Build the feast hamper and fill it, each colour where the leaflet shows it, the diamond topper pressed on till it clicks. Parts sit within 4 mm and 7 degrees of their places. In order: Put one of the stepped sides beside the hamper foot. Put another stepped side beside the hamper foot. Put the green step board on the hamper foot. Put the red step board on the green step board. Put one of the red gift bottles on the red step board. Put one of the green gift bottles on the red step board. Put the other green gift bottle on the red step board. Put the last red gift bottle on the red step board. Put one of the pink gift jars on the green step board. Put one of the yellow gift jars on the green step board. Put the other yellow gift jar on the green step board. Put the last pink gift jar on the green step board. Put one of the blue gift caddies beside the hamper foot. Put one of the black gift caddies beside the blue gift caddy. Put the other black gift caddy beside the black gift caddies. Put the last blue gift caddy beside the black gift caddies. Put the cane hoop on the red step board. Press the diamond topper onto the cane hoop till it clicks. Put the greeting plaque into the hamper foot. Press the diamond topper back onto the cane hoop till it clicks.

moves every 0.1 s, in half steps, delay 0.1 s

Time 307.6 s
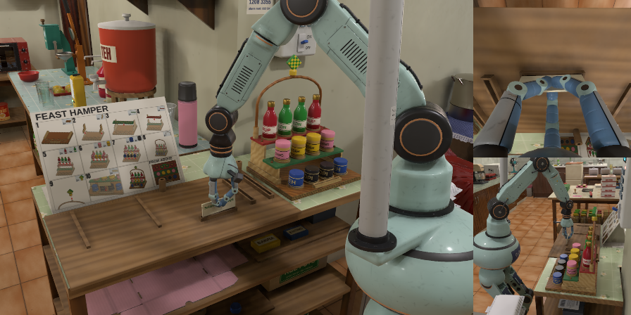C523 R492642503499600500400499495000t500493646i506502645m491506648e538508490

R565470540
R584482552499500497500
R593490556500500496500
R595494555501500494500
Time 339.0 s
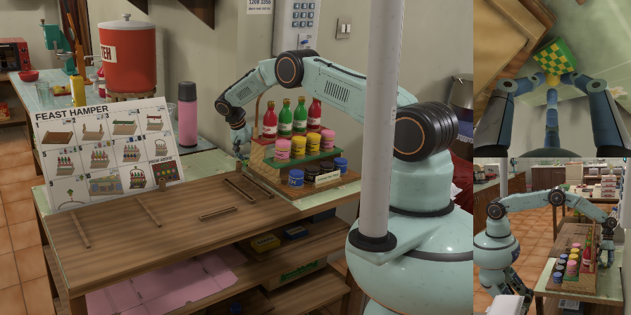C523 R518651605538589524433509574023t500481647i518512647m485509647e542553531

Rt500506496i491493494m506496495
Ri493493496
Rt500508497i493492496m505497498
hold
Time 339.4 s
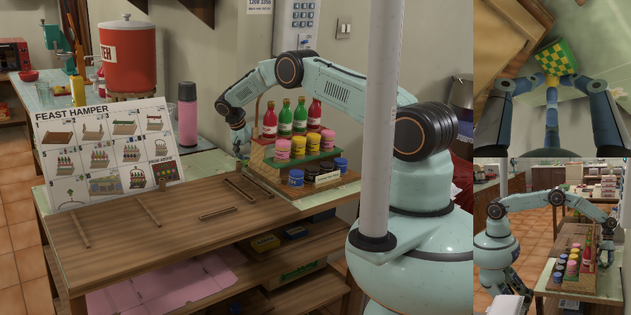C523 R518651605538589524433509574018t500480646i516512645m490505642e542553531

Rt500508497
hold
hold
R499496502
R498492504i494491496
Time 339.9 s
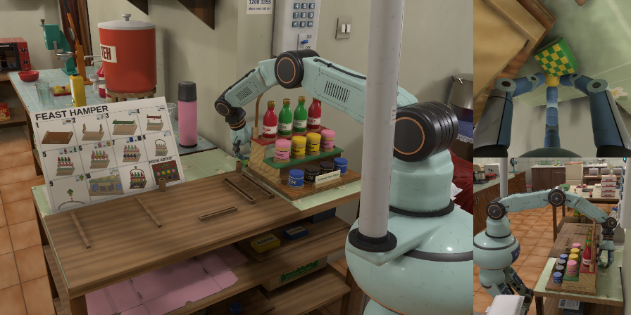C523 R518651605538589524433509574016t500480646i516512645m492504642e542553531

R495488504
R493484505
R490480506i494490496
R490480506
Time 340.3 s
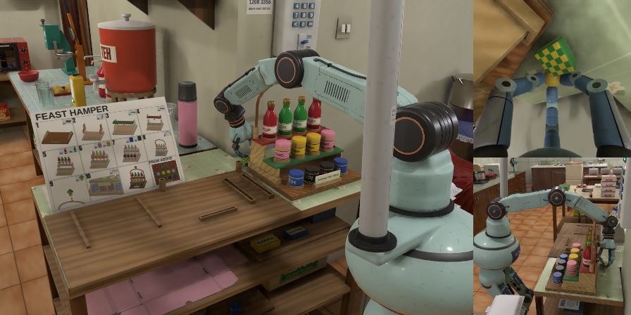C523 R517649605538589524433509574016t500481646i516512645m492504642e542553531

R492484503
R494490499
hold
Ri494489496
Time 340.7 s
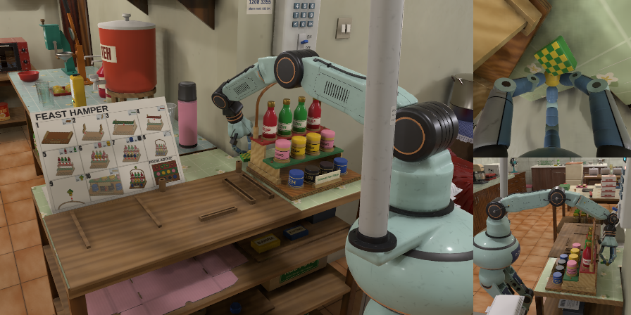C523 R515645606538589524433509574016t500480646i516511645m492504642e542553531

hold
hold
R488496494
R476494485
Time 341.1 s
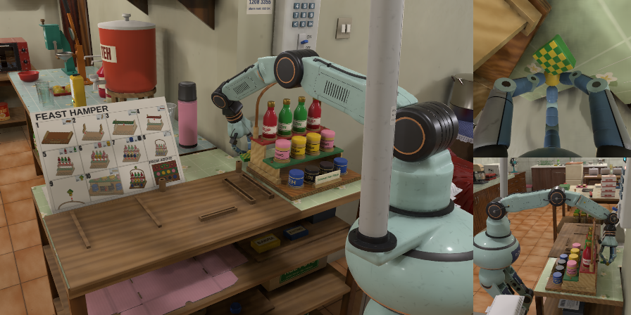C523 R515645606538589524433509574017t500480646i518510646m492504642e542553531

R469492482
R464490479
R452486471
R443484462
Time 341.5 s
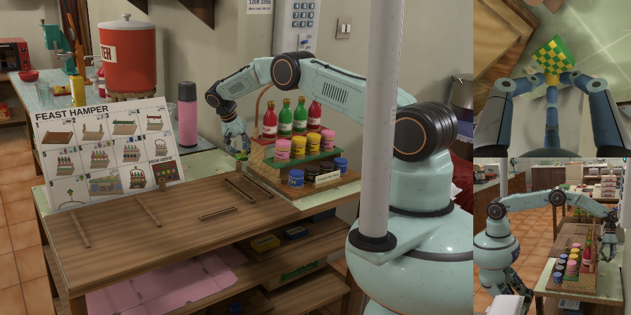C523 R509643603538589524433509574017t500480646i518510646m492504642e539554529

R443482453
R450480443
R462478433
R475478426
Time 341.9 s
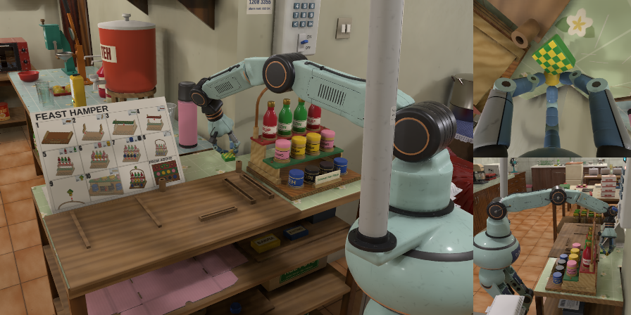C523 R497640593538589524433509574017t500480646i518510646m492504642e533553523

R484480422
R486482421
R486488421497506501500
R487494424498516499500
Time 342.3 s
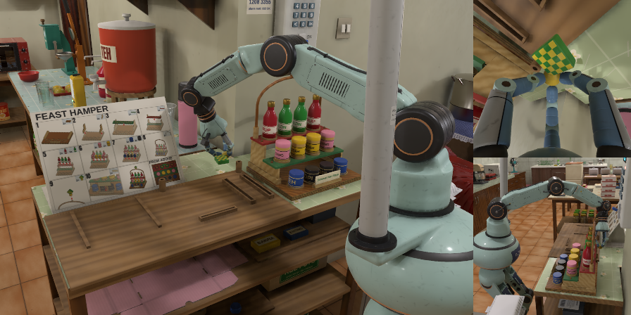C523 R492635576538589524433509574017t500480646i518510646m492504642e531540515

R491498435496526498500
R492500444495536497500
R493502452495540497500
R494504454495540497500
